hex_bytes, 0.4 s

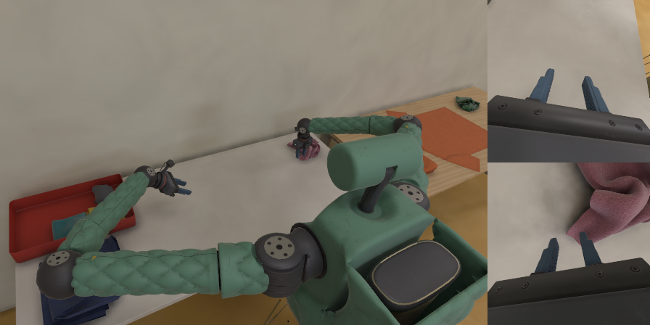R 433 1147 1458, 9 99 5, 85 -10 52, 36. L -167 1009 995, 69 62 38, 48 0 -87, 49. Base. Camera 1990, 6 65 76, 100 -9 0

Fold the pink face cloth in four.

7F980B931800800800ACB8037FE8048008008008E3800800800
